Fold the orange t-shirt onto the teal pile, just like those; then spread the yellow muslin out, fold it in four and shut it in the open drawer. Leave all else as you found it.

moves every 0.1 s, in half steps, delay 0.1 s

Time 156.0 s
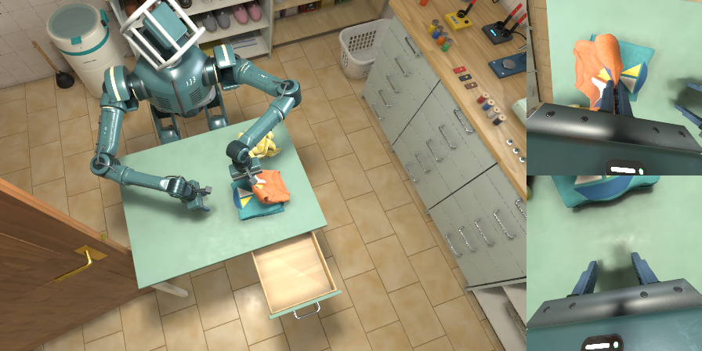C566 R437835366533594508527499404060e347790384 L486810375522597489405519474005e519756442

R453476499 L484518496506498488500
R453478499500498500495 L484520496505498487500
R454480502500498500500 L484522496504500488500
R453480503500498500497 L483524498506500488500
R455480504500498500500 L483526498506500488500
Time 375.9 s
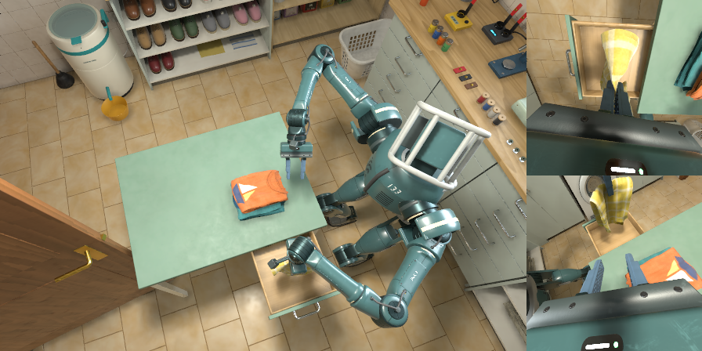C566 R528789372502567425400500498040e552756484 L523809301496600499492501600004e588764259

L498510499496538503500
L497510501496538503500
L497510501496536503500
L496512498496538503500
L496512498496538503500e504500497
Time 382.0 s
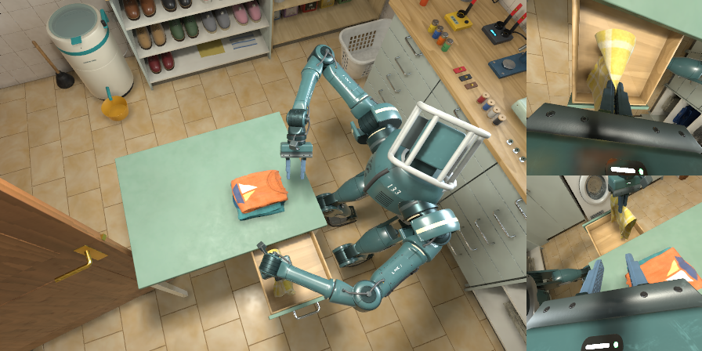C566 R528789372502567425400500498040e552756484 L515833298521598507592478532004e575775270

hold
hold
hold
hold
hold
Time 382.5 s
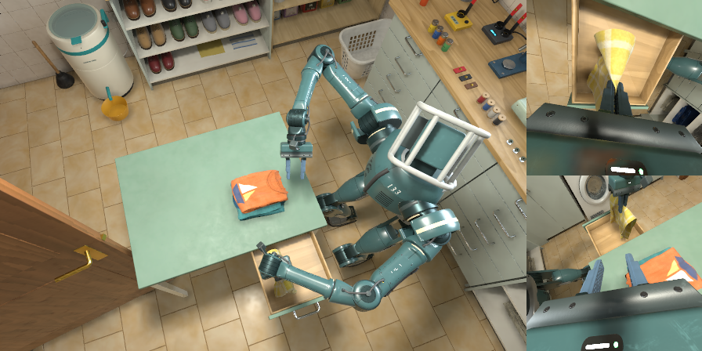C566 R528789372502567425400500498040e552756484 L515833298522597507592477532004e575775270

hold
L489500495499500502500
L480500490500500504500
L475500487500500504500
L473500486497500505500
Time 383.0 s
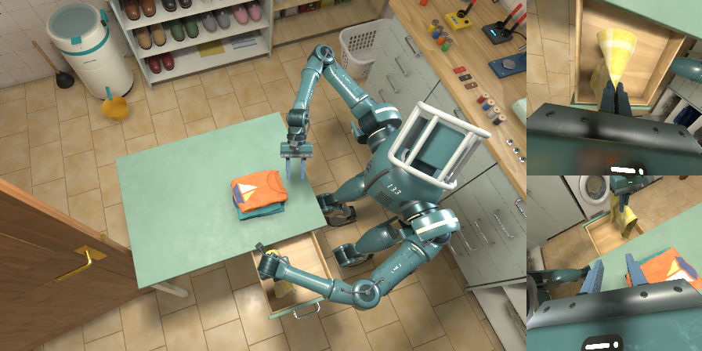C566 R528789372502567425400500498040e552756484 L512833297520598507592479532004e574775272

L472500488497500505500
L472500488497500505500
L475500487497500505500
L479502489496500507500
L484502492498500508500
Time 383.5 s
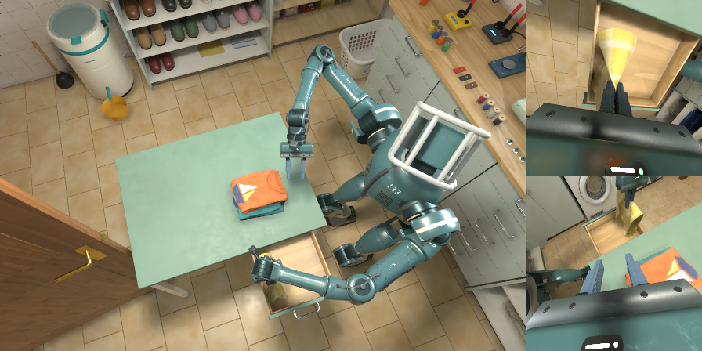C566 R527789372501567425400500498040e552756484 L505833293515599505593484533004e571775276

L488502494498500508500
L495508497499500506500
L500514500498500504500
L506522501498500504500
L510530503
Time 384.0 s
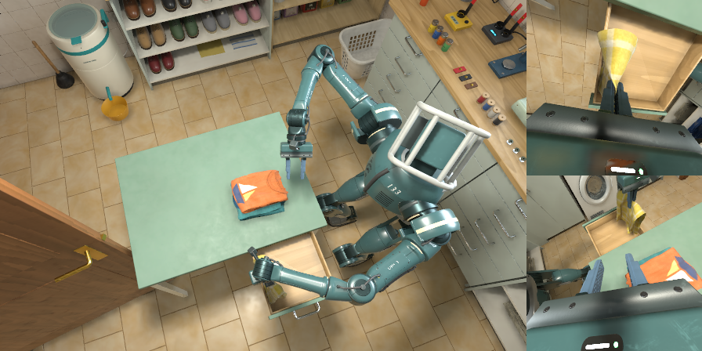C566 R528789372502567425400500498040e552756484 L503835292509600503594490533004e572776274

L513530505499500502500
L515524505499500502500
L519516507500500504500
L523514512
L526514511499500502500
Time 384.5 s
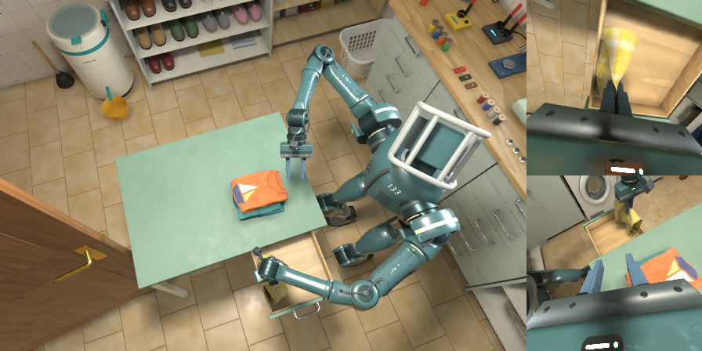C566 R528789372502567425400500498040e552756484 L508842294506600503594493533004e576779269

L526514511499500502500
L524514510497500505500
L524512510498500508500
L523512512497500510500
L521510511497500510500
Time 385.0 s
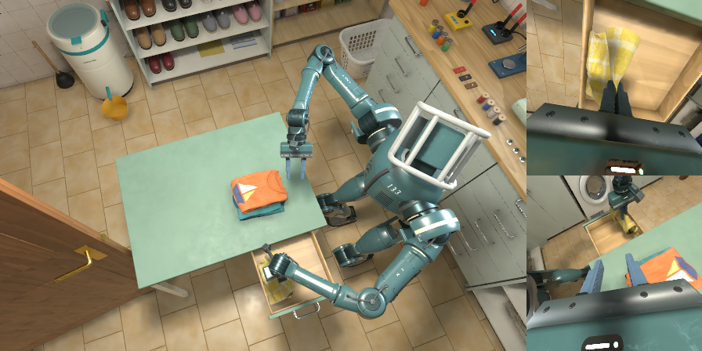C566 R528789372502567425400500498040e552756484 L514845297501600501594499533004e582780263

L521510508496500507500
L521508508496500507500
L518508509496500507500e513494488
L518508509498500508500
L516506508499500506500
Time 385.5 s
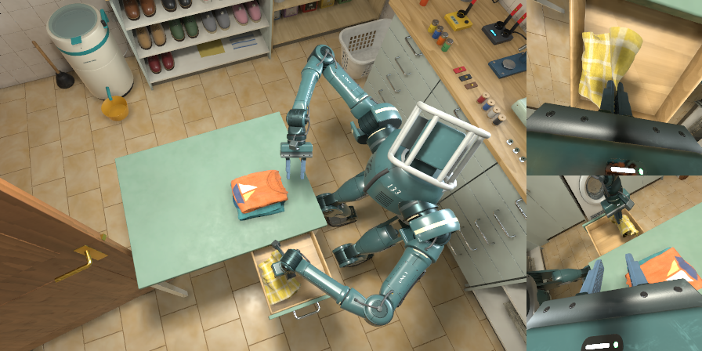C566 R528789372502567425400500498040e552756484 L520848299494600497594507533004e586779259

L514506507500500504500
L507504504498500504500
hold
L500498500
L500498500
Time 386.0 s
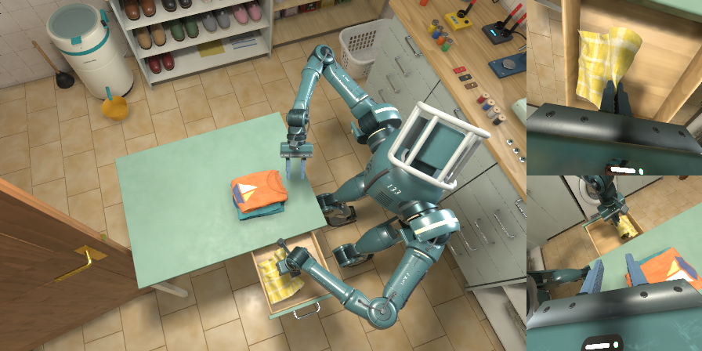C566 R528789372501567425400500498040e552756484 L522849300490599497594510533004e587780258

hold
hold
L505502503498500504500
L512504504497500505500
L513506505498500508500
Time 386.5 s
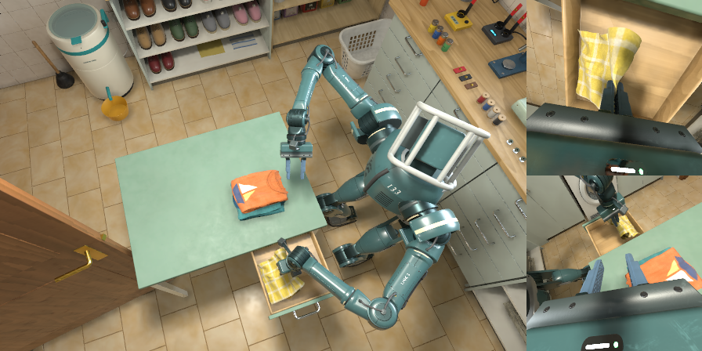C566 R528789372502567425400500498040e552756484 L523849301488599496594513533004e588780257

L515508505497500510500
L517510506496500512500
L519510507496500512500
L519510507495500511500
L519512507494500512500
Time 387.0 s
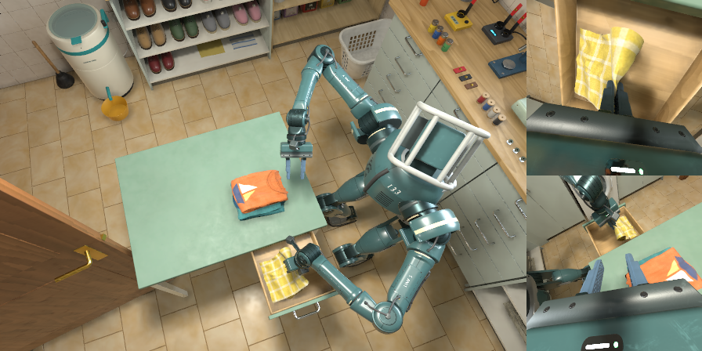C566 R528789372502567425400500498040e552756484 L528851303478597492592523532004e592781255

L521514508495500513500
L521514508495500513500
L519514507495500515500
L516512508495500515500
L517514506495500513500
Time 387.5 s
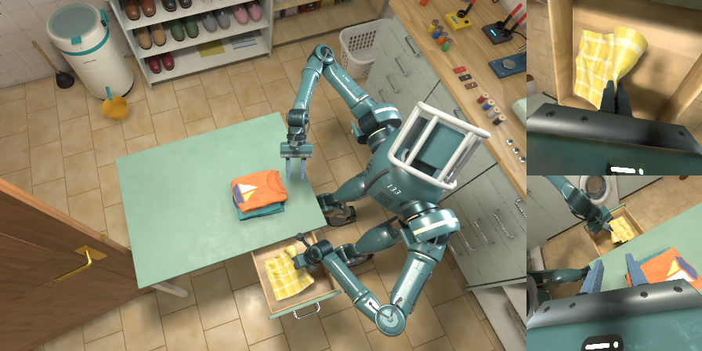C566 R528789372502567425400500498040e552756484 L533855305465593488588537531004e595784253

L517516506495500513500
L515516505495500513500
L515516505495500513500
L515518505495500513500e501510503
L515520505495500513500e500514504
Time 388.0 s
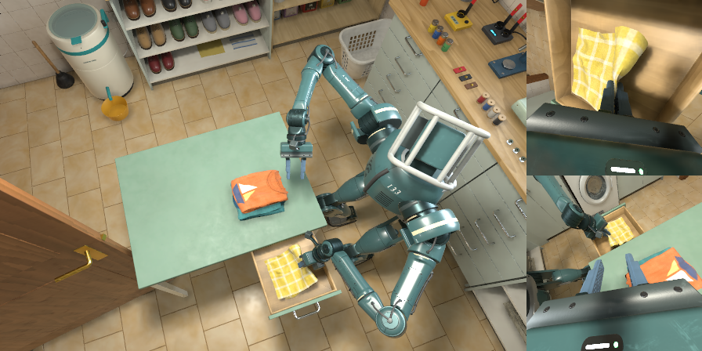C566 R528789372501567425400500498040e552756484 L537860306454587484582549529004e597787252

L514522507496500512500
L513524505495500509500
L512520504496500507500
L510518503496500507500
L506512501
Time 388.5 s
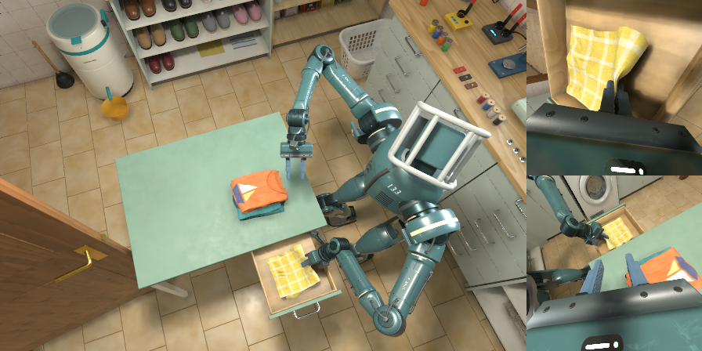C566 R528789372502567425400500498040e552756484 L541865308446582481578557527004e598793253

hold
hold
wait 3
L494492499502500496500
L490484497505500491500
L487478495506500488500
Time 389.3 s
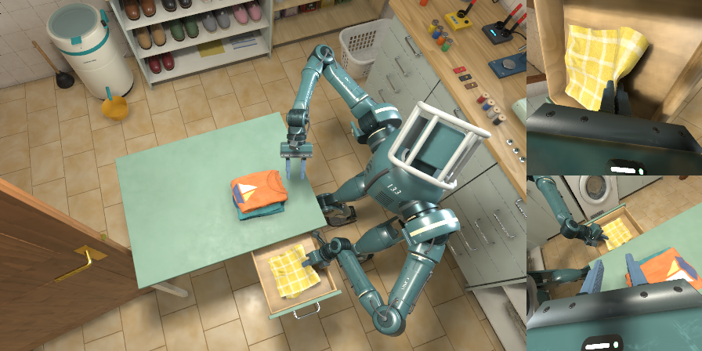C566 R528789372501567425400500498040e552756484 L540865308448583481578556528004e597791253

L487476495505502485500
L483474494505502485500
L482472491506500483500
L480470490505500480500
L480470490505500480500
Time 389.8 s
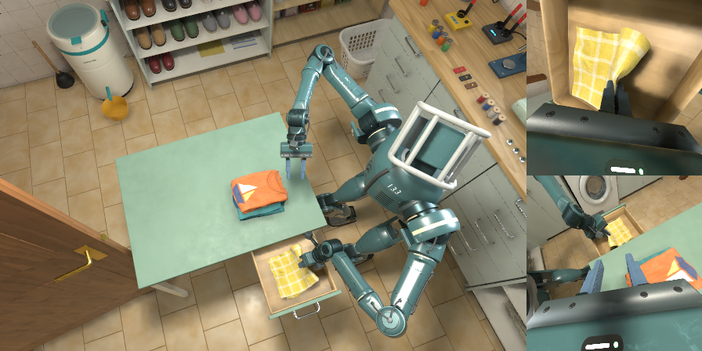C566 R528789372501567425400500498040e552756484 L536858306461591487586542530004e596784252

L479470489507500481500
L479468489508500479500
L477468488508502479500
L476468486511506479500
L478468482513508479500
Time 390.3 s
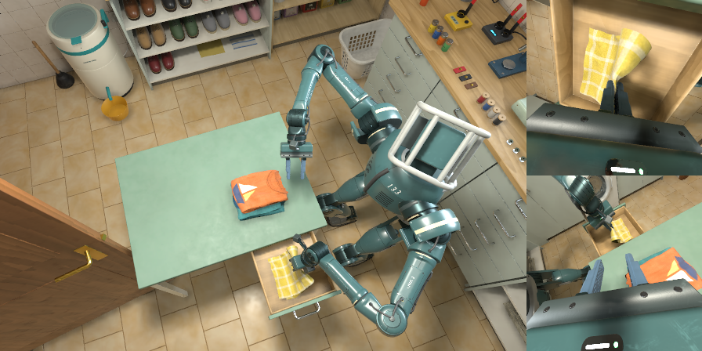C566 R528789372501567425400500498040e552756484 L530849302478597493592523531004e594778254

L476466481514506482500
L476470481512506481500
L477470479512508481500
L479474480512508481500
L479476480512506481500
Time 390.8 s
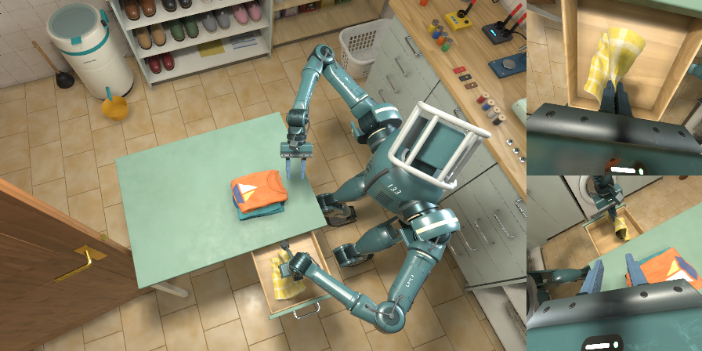C566 R528789372501567425400500498040e552756484 L524841297496600506597502526004e590776256

L481478479511508483500
L483480480513508487500
L485482481513508488500
L483484480511508488500
L484488483510508489500
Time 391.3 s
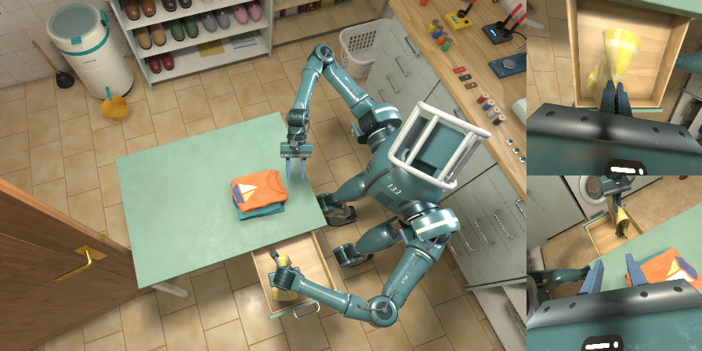C566 R528789372501567425400500498040e552756484 L519835292511598518597486518004e584776261

L487490482509508491500
L490490484509506491500
L491492487508506493500
L495496493
hold
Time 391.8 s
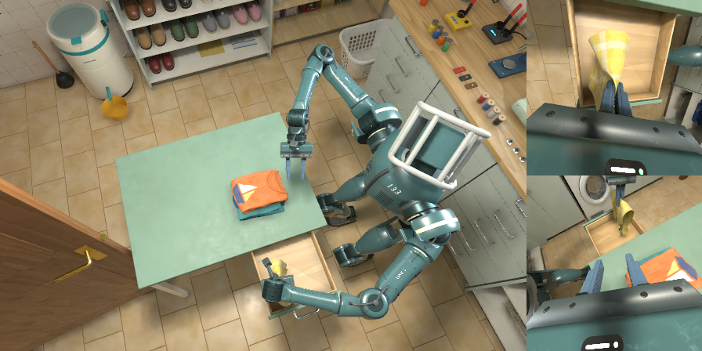C566 R528789372501567425400500498040e552756484 L515833288520595525597477511004e579777265

hold
hold
L500500500501500498500
hold
L500500500
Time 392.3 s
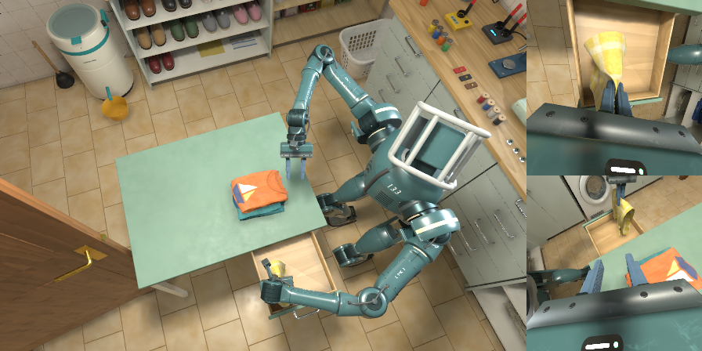C566 R528789372501567425400500498040e552756484 L515832288521595525597476510004e579777266

hold
hold
hold
hold
L493500496499500502500
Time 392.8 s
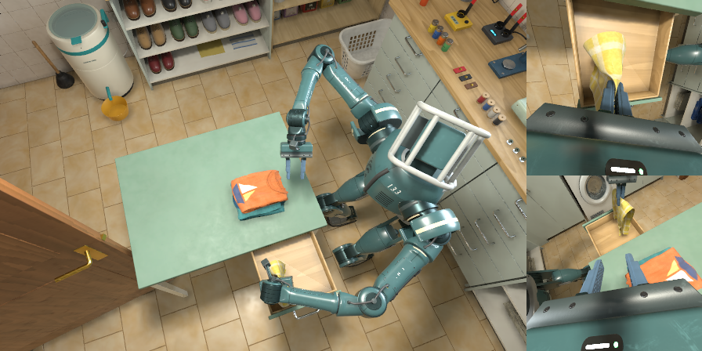C566 R528789372502567425400500498040e552756484 L515832288521595525597476510004e579777266

L486500493
L482500491501500503500
L484500492501500503500
L488502492500498504500
L489502495
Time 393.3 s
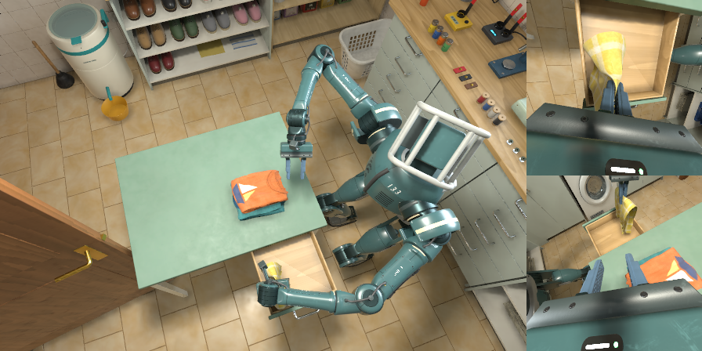C566 R528789372501567425400500498040e552756484 L512833286518595525597479511004e577777268

L496506498501500503500
L501512503
L507520504504500502500
L512524506
L513522509
